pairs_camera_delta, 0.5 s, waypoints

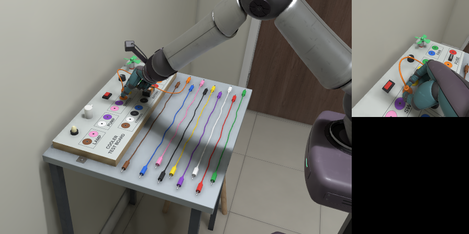R -161 -81 1173, -63 64 43, 6 -52 85, 5, tips 16 32 124, 17 59 126, 7 45 63, -10 43 56, -22 42 51. Base. Camera 1534, 7 -79 -61

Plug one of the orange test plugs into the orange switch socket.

position x=-2 y=-17 z=-13 rotation rx=+4.2 ry=+15.6 rz=-22.1 grip=-1 thumb thumb_x=+0 thumb_y=+1 thumb_z=+0 index index_x=-1 index_y=+2 index_z=-1 middle middle_x=+0 middle_y=-1 middle_z=+5 ring ring_x=+0 ring_y=+0 ring_z=+3 little little_x=+0 little_y=-2 little_z=+3 | base forward=+0 left=+0 turn_left=+0.0
